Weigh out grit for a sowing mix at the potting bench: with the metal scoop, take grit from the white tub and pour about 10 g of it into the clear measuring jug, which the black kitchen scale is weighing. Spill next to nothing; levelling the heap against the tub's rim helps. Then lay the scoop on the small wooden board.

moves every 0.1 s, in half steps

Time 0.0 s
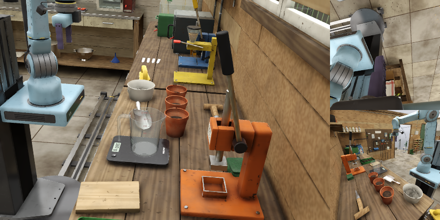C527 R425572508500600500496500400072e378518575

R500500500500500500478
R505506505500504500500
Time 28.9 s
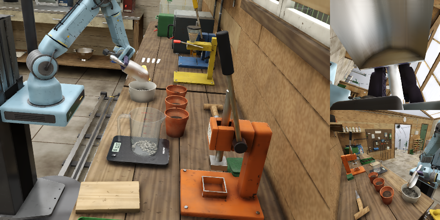C527 R460625606511519402555417490016e430546624

R493492498550528492500
R494488491550528494500
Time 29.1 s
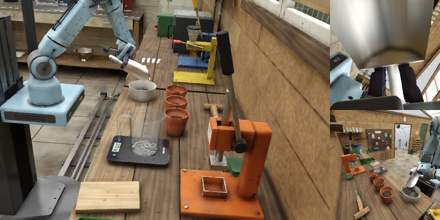C527 R459624606502537407551420469016e429542615

R493476473542524494500
R495460448534520494500
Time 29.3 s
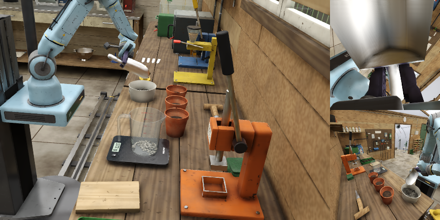C527 R458620602495550414546424453016e426537606

R496446425523514494500
R496438408515510494500
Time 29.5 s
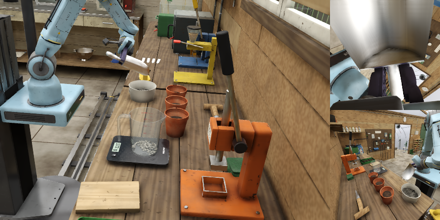C527 R458614593492557418542428445016e419531598

R496440400513510495500
R497448396513510495500
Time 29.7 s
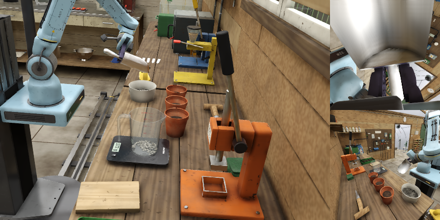C527 R458609584490561421539429441016e410526592

R498466391513508495500
R499480387513508493500
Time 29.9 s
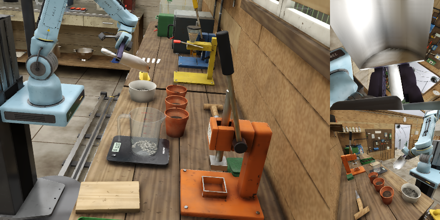C527 R457605569489566426535433435016e403523587

R498486383515510492500
R498488381515510492500
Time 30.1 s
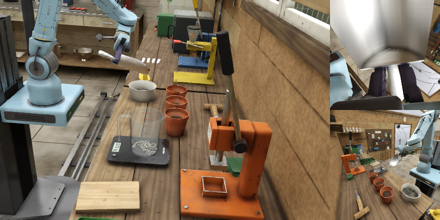C527 R457603556487571430531436430016e398521583

R498488383515510492500
R498490383515510492500
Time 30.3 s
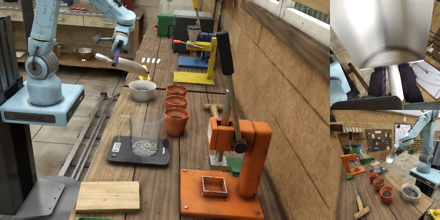C527 R457602543487575435526439425016e395521581

R498490381515510492500
R498492381515508494500
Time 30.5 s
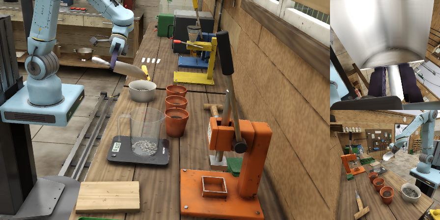C527 R457601533486578438523442422016e395521578

R498498381515508492500
R500506383515508492500
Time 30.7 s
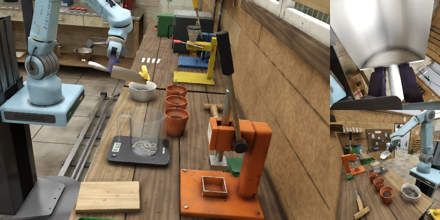C527 R456601517487582445518447417016e396521574

R499514385515508492500
R500522383515508492500
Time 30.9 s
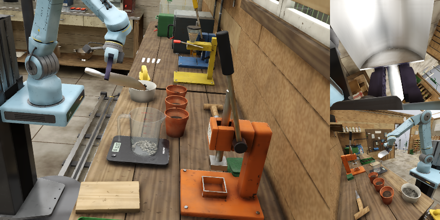C527 R456603504487586450514452413016e399523569

R498526383514508490500e532522428
R500526383514506490500e528528421
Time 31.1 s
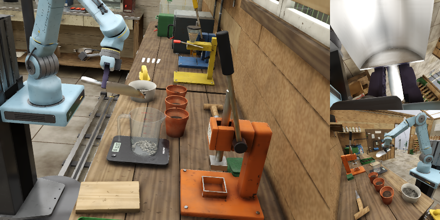C527 R456605494488588454511455411016e403525561

R498526383515506492500e528534419
R501526385515508492500e527542415
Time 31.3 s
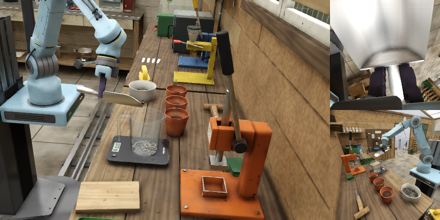C527 R456609478490591461507462408016e406529552

R501530386515508492500e523546410
R501536393513506493500
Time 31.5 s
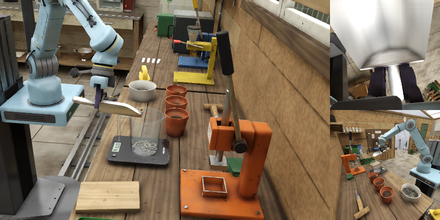C527 R456612466491594466503467406016e409534542

R501556401511506493500
R500574416511504493500
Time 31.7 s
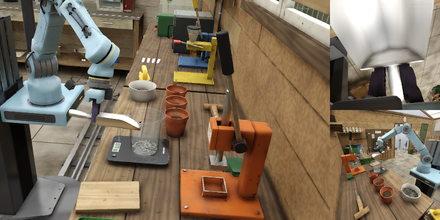C527 R455619455493595470501470405016e411540533

R500590426509504494500
R502596432509504494500
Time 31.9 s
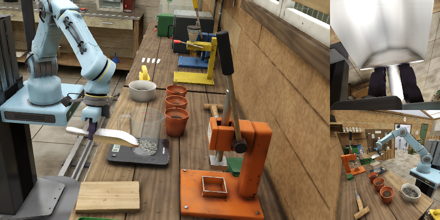C527 R455629447494596474499474404016e413548524

R503600436509504494500
R501600436507502494500
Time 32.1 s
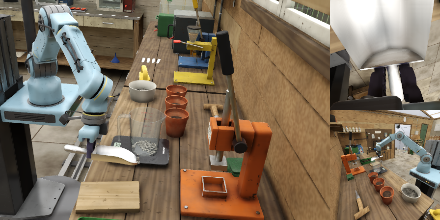C527 R455637442496597477497476403016e414557515

R501594446507502494500
R503586460505502497500
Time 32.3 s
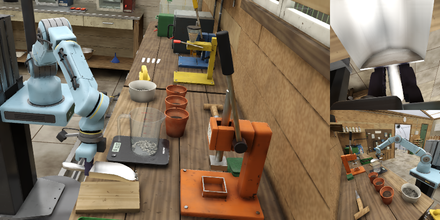C527 R455649434498598480496480402016e415566508

R504568481
R503550495
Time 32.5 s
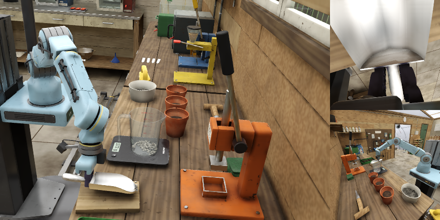C527 R455656432498598480496480402016e416572505

R500528502
R500514502
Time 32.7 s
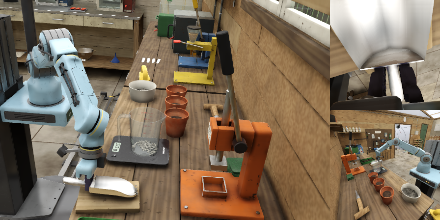C527 R455659432498598480496480402016e416574504

R500504502
hold
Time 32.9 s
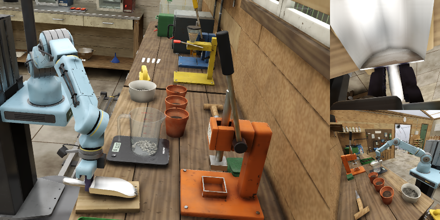C527 R455659432498598480495480402016e416574504

hold
hold
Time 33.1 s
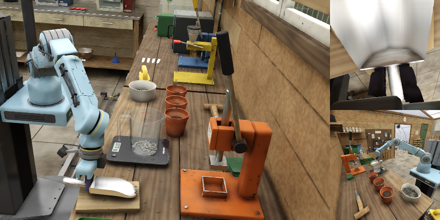C527 R455659432498598480495480402016e416574504

R500500500500500500516
hold
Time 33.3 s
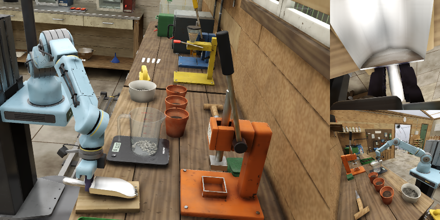C527 R455659432498598480495480402020e416574504

hold
hold
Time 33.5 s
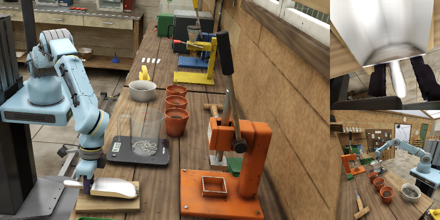C527 R455659432498598480495480402033e416574504

hold
hold
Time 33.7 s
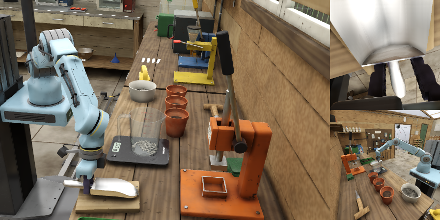C527 R455659432498598480495480402033e416574504

R499500502500500500507
R495498505
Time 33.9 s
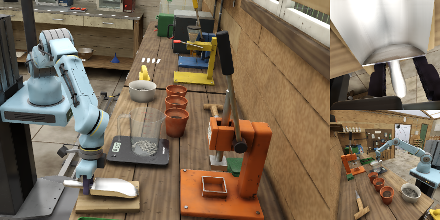C527 R455659433498598480496480402040e416574504

R494490508500500500507
R492480508
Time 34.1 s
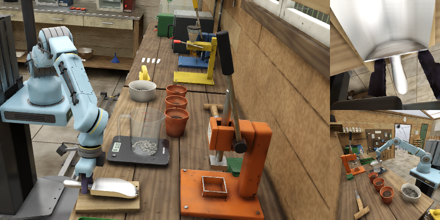C527 R454658433498598480495480402043e416572505

R489464507500500500529
R485442506
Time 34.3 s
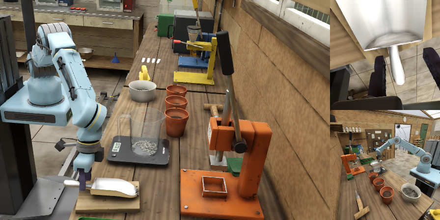C527 R453653434498598480496480402055e415569506

R480420501
R474410494
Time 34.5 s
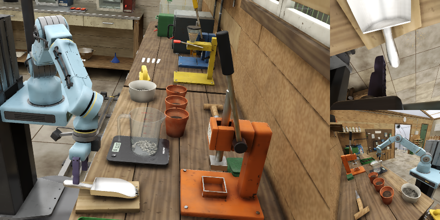C527 R450644434498598480495480402072e412564508

R475418490
R480436493
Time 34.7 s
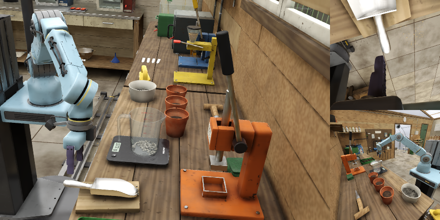C527 R448635433498598480495480402072e410560510

R488462495
R495484497
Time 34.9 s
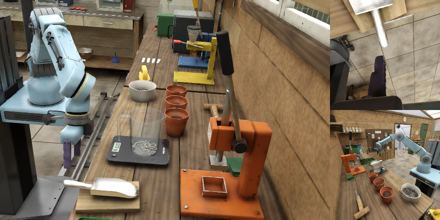C527 R447632433498598480495480402072e408559510

hold
hold
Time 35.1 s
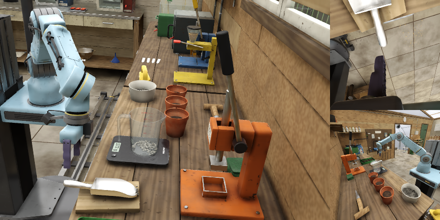C527 R446632433498598480495480402072e408559510

hold
hold
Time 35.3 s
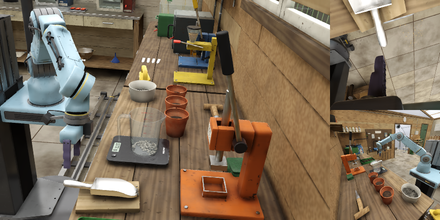C527 R446632433498598480495480402072e408559510

hold
hold
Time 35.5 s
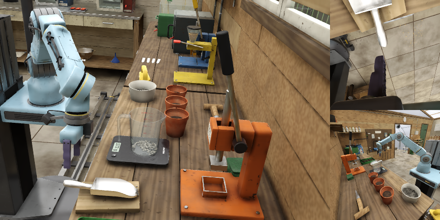C527 R446632433498598480495480402072e408559510

hold
hold
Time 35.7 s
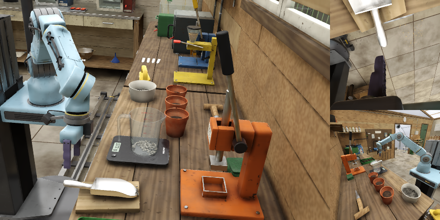C527 R446632433498598480495480402072e408559510

hold
hold
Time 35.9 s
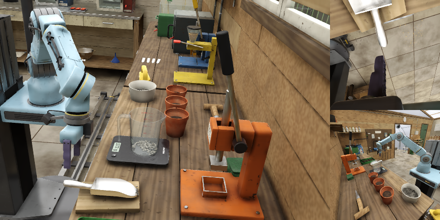C527 R446632433498598480495480402072e408559510

hold
hold
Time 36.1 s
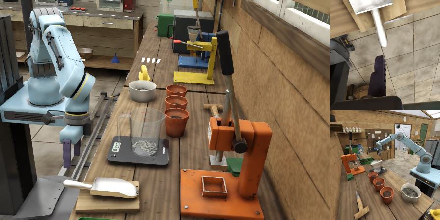C527 R446632433498598480495480402072e408559510

hold
hold
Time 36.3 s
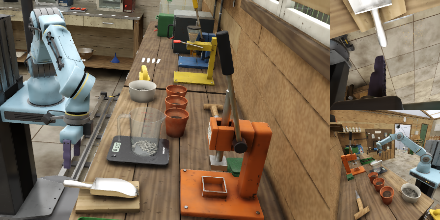C527 R446632433498598480495480402072e408559510

hold
hold
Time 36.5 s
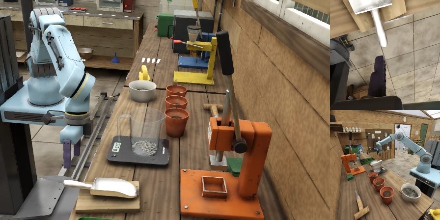C527 R446632433498598480495480402072e408559510

hold
hold
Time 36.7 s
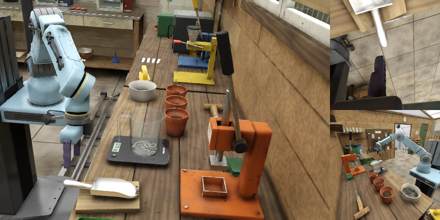C527 R446632433498598480495480402072e408559510

hold
hold
